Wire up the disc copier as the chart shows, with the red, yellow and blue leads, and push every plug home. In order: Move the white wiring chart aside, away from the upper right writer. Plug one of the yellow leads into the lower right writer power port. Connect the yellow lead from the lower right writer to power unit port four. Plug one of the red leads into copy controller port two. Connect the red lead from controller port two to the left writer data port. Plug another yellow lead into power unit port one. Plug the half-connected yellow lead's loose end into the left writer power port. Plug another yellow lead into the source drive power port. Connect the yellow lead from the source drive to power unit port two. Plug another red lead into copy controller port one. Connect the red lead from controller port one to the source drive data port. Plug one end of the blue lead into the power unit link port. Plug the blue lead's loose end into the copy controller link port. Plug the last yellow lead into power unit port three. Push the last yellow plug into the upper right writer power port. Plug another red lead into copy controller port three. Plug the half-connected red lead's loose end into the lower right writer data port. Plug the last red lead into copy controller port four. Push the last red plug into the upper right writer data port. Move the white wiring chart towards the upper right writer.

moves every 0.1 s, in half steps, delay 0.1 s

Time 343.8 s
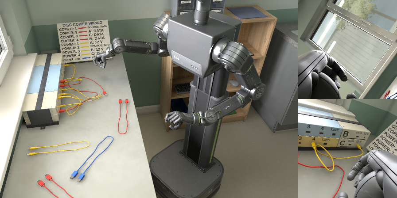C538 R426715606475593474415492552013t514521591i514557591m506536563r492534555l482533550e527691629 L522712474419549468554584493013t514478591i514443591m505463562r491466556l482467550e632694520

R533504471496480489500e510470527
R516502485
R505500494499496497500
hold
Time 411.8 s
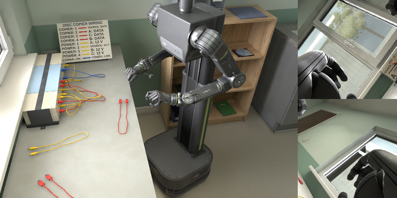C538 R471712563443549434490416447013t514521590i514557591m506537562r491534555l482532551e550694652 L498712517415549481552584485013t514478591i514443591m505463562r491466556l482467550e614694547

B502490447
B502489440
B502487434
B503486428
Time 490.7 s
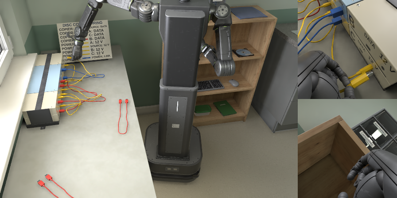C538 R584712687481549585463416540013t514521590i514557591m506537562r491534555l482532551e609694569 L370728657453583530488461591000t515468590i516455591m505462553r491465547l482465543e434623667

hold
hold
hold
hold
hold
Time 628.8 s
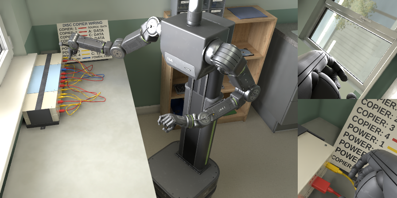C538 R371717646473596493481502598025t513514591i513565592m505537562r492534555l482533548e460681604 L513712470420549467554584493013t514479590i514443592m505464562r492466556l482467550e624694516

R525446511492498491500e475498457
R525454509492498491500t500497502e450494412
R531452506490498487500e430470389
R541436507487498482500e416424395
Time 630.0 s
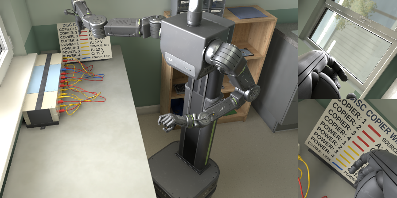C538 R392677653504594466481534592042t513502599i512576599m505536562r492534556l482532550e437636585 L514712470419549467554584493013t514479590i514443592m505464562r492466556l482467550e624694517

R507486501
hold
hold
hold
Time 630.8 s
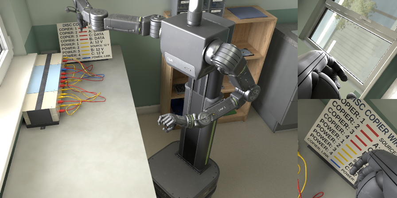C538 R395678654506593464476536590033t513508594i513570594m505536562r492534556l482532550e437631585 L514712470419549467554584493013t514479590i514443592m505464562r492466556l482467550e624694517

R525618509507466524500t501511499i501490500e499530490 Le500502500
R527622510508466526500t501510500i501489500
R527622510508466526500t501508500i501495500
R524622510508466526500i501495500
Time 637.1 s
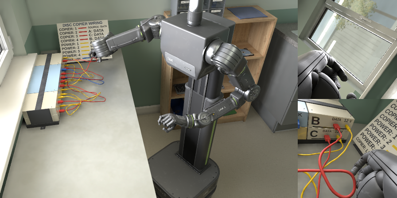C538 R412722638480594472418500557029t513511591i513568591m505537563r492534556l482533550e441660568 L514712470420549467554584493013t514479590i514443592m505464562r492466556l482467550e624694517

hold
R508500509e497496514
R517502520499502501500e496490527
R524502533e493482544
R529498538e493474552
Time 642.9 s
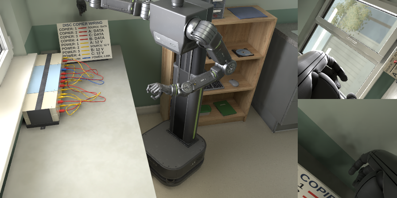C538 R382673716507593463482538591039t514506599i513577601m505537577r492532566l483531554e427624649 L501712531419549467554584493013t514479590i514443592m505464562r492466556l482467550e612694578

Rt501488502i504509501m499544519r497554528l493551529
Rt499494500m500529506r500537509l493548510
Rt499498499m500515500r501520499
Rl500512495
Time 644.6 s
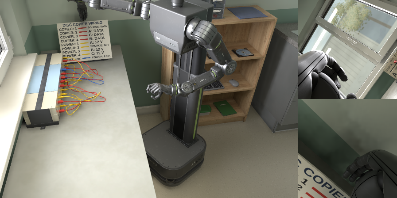C538 R383679714507593463482538591038t513516604i518564605m503567605r490568602l477570592e426624646 L501712531419549467554584493013t514479590i514443592m505464562r492466556l482467550e612694578

R513574470
R510560476
R507532487
R504512493
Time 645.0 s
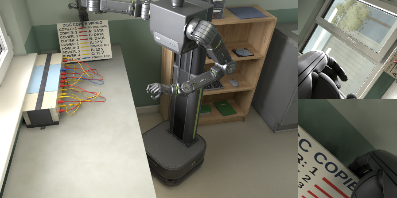C538 R385691709507593463482538591044t513511605i518568605m503568605r490568602l477570592e425628641 L501712531419549467554584493013t514479590i514443592m505464562r492466556l482467550e612694578

hold
Rt500502500i500498500m500498500r500498500l500499500
Rt500505500i500495500m500495500r500495500l500496500
Ri500495500m500495500r500495500
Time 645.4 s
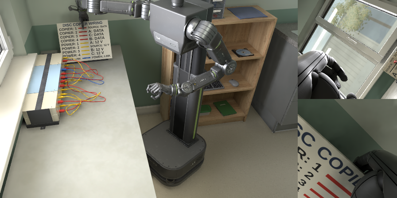C538 R385693708507593463482538591044t513511605i518567605m503567605r490568602l477569592e425629640 L501712531419549467554584493013t514479590i514443592m505464562r492466556l482467550e612694578

Rt500505500i500495500m500495500r500495500l500496500
Rt500504500i500495500m500495500r500494500l500496500
Rt500504500i500495500m500495500r500494500l500496500
R503498500t500504500i500495500m500495500r500494500l500496500
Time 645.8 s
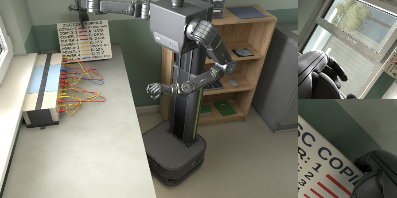C538 R385693708507593463482538591031t513517605i518561605m503561605r490561602l477564592e425629640 L501712531419549467554584493013t514479590i514443592m505464562r492466556l482467550e612694578

Rt500505500i500495500m500495500r500494500l500496500
Rt500505500i500495500m500495500r500494500l500495500
Rt500505500i500495500m500495500r500494500l500495500
Rt500505500i500495500m500495500r500494500l500495500
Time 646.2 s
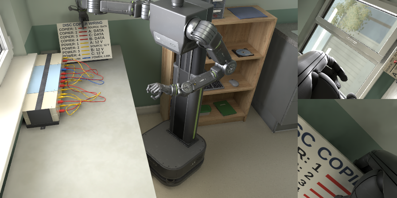C538 R385693709507593463482538591020t513522605i518555605m503554605r490553603l477559592e425629641 L501712531419549467554584493013t514479590i514443592m505464562r492466556l482467550e612694578

Rt500505500i500495500m500495500r500494500l500494500
Rt500505500i500495500m500495500r500494500l500494500
Rt500505500i500495500m500494500r500495499l500494500
Rt499506500i500494500m500494500r500499499l501494500
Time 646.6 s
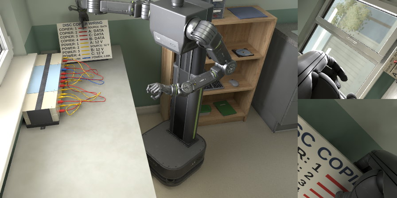C538 R385693709507593463482538591008t513528605i518549606m503548606r490546603l476552592e425629641 L501712531419549467554584493013t514479590i514443592m505464562r492466556l482467550e612694578

Rt499506500i500494500m500495500l501494500
Rt500503499i500497499m500499499r500499499l500494500
Rt502517493i499491496m501495497r500498499l500494500
Rt505533481i498483491m501490494r501496498l501497499
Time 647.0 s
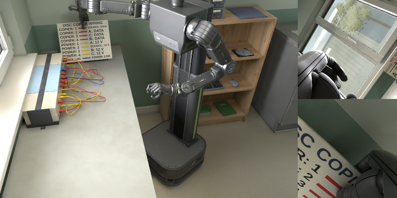C538 R385693709507593463482538591000t512531606i518544606m503544606r490545602l476545592e425629641 L501712531419549467554584493013t514479590i514443592m505464562r492466556l482467550e612694578

Rt508544468i498478486m501488493r501495498l502496498
hold
Ri497476486m501487493
Rt507541470i498475485l502497499
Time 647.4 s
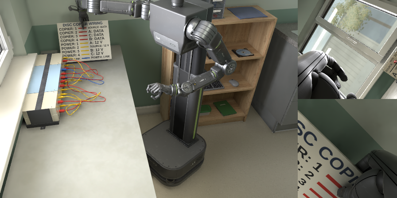C538 R385693708507593463481538591000t513534604i518543605m504543605r490543601l476543592e425629641 L501712531419549467554584493013t514479590i514443592m505464562r492466556l482467550e612694578

Rm501486492l503497499
hold
hold
hold
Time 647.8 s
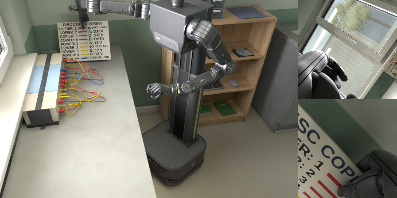C538 R385693709507593463481538591000t514535604i517544605m503543605r490543601l477543592e425629641 L501712531419549467554584493013t514479590i514443592m505464562r492466556l482467550e612694578

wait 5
R504496499
R506490489
R507480476
R510472465t506540471r500496498e502478462
R511466458e503476455
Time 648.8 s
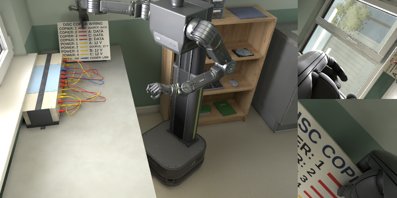C538 R385692707507593463481538591000t514535604i517544606m503543605r490543601l477542592e425628638 L501712531419549467554584493013t514479590i514443592m505464562r492466556l482467550e612694578

R514462452e504474451
R513456451e506472452
R510446465i498474484l499500500e507472465
R507438482e507468484
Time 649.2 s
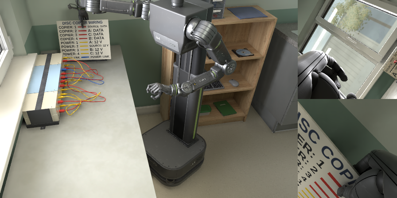C538 R387686699507593463482537591000t514534604i517544606m503542605r490541600l479540591e425623629 L501712531419549467554584493013t514479590i514443592m505464562r492466556l482467550e612694578

R504450496
R503472500m502488493r500499500
hold
hold
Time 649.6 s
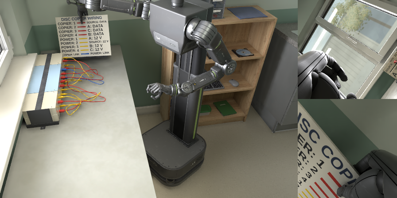C538 R387678696507593463482537591000t514534604i517544606m503542605r490541600l478540591e426619627 L501712531419549467554584493013t514479590i514443592m505464562r492466556l482467550e612694578

hold
R506494500
hold
R513492501500498500500
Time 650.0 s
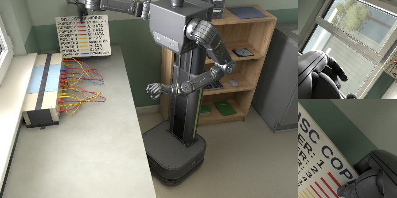C538 R387678696507593463482538591000t514534604i517544606m503542605r490541601l477540591e426619627 L501712531419549467554584493013t514479590i514443592m505464562r492466556l482467550e612694578

R530488504
R552484507500494500500
R578484507500488500500t504541471
R592486505500478500500
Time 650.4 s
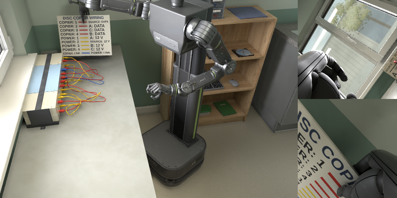C538 R391677697508593464480537591000t514534604i517544606m503542605r490541601l478540591e427617626 L501712531419549467554584493013t514479590i514443592m505464562r492466556l482467550e612694578

R592490499499470499500
R579494492499466499500e514458494
R559496486499464499500e514460494
R542496483500462500500e514466494
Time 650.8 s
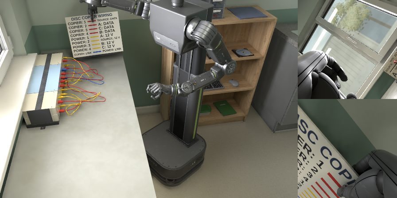C538 R407676697513593465466537586000t514534604i517544606m503542605r490541601l477540591e429610623 L501712531419549467554584493013t514479590i514443592m505464562r492466556l482467550e612694578

R531496480500462500500e513472496
R523496480499462499500e511474497
R516496479499462499500e511474497
R510496479499462499500
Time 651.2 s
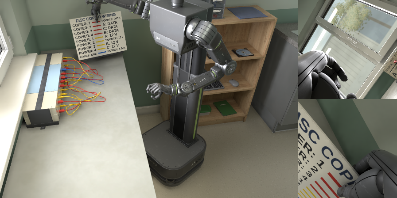C538 R414676694521593470446537576000t514534604i517544606m503542605r490541601l477540591e432605622 L501712531419549467554584493013t514479590i514443592m505464562r492466556l482467550e612695578

R506496480500462500500
R503494480500462500500
R500494480500462500500
R497494480500464500500
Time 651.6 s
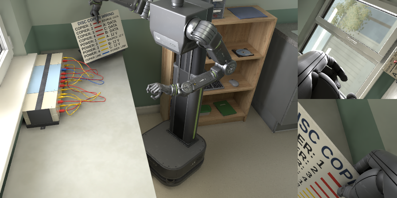C538 R415676691528593476429537560000t514534604i517544606m503542605r490541601l477540591e434601621 L501712531419549467554584493013t514479590i514443592m505464562r492466556l482467550e612695578

R497496480500464500500
R496496482499462499500
R494496483499462499500
R493496484500462500500
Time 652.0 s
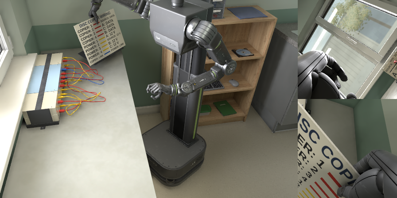C538 R414676687533593483417537542000t514534604i517544606m503542605r490541601l477540591e435599621 L501712531419549467554584493013t514479590i514443592m505464562r492466556l482467550e612695578

R493496484500464500500
R493496484500464500500
R493496484500464500500e507486510
R493496487500462500500
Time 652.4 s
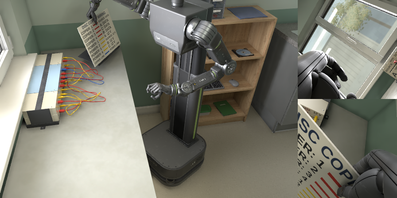C538 R412676685537593491410538521000t514534604i517544606m503542605r490541601l477540591e436597621 L501712531419549467554584493013t514479590i514443592m505464562r492466556l482467550e612695578

R493494490499462501500t503540471i497473483
R492494491499462501500
R492496491500462500500
R493500493500462500500
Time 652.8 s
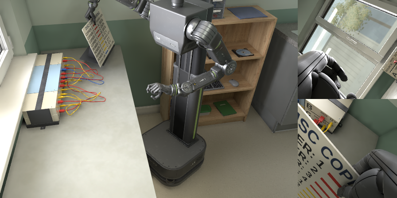C538 R410676683537593500407537499000t513534604i518544606m503542605r489541601l477540591e437595623 L501712531419549467554584493013t514479590i514443592m505464562r492466556l482467550e612695578

R494506494500464500500
R496512496500466500500
R497512497500470500500
R497516497500478500500
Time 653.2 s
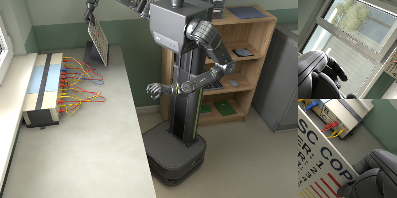C538 R408677682536593509410537477000t513534604i518544606m503542605r489541601l477540591e436595625 L501712531419549467554584493013t514479590i514443592m505464562r492466556l482467550e612695578

R501526499
R501534499
R503534500
R497526497
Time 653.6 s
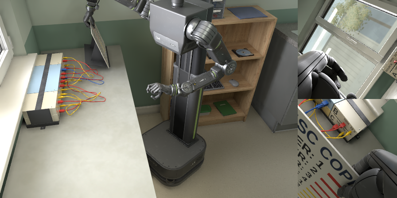C538 R408682682535593512413537469000t513534604i518544605m503542605r489541601l477540591e435597627 L501712531419549467554584493013t514479590i514443592m505464562r492466556l482467550e612695578

R486520491
R473516487e492514503
R465518484
R462520484
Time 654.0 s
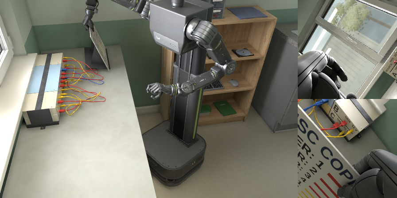C538 R405688681535593512413537469000t513534604i518544605m503542605r489541601l477540591e433600628 L501712531419549467554584493013t514479590i514443592m505464562r492466556l482467550e612695578

R463518486
R472514489
hold
R497502497
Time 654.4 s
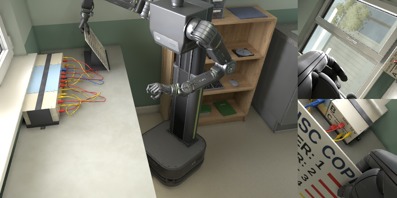C538 R398691679536593512413538469000t513534604i518544605m503542605r489542601l477541592e431604628 L501712531419549467554584493013t514479590i514443592m505464562r492466556l482467550e612694578

Rl501498499
hold
hold
R494498486501500501500
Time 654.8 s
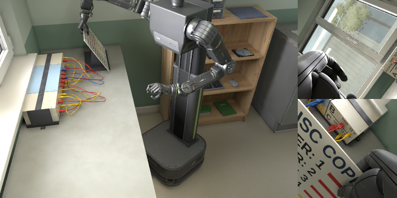C538 R397692679535593512413538469000t513534604i518544605m503542605r489542601l477541591e431604628 L501712531419549467554584493013t514479590i514443592m505464562r492466556l482467550e612694578

R486500472
R476500456
R473498448501500501500
R473496442e506500466
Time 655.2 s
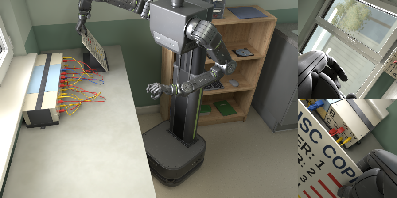C538 R394693673535593513413538469000t513534604i518543605m503542605r489542601l477541592e431605625 L501712531419549467554584493013t514479590i514443592m505464562r492466556l482467550e612694578

R472494440
R473494445
R476496450
R483498463t503540472l502497499
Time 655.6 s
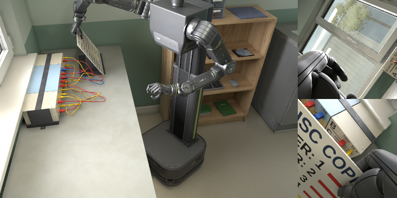C538 R388693663535593513413538469000t513534604i518543605m503542605r489542601l477542592e432606618 L501712531419549467554584493013t514479590i514443592m505464562r492466556l482467550e612694578

R487500473
hold
R500498494
R503496497
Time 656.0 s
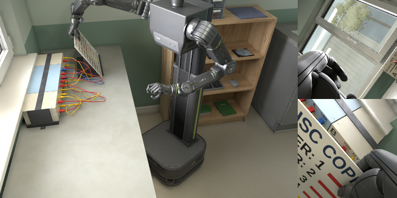C538 R386693659535593513413537468000t513534604i518543605m503542605r489542601l477542592e432607615 L501712531419549467554584493013t514479590i514443592m505464562r492466556l482467550e612694578

hold
hold
hold
hold
hold
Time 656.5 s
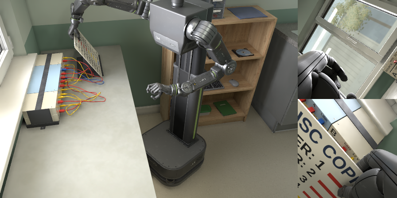C538 R386693658535593513413537468000t513534604i518543605m502542605r489542601l477542592e432607615 L501712531419549467554584493013t514479590i514443592m505464562r492466556l482467550e612694578

Rr501496499l503496498
R503498500t503535478i497477487m502489494r501497499l503497499
Rt500516494i499490496m501495498r500499499l501499499
R503498500500500500500t500499500i500501500m501500500r500501500l499500500
R501494501i500501500m500501500r500501500l499501500
R500488500t500499499i500502499m500502499r500502500l500502500
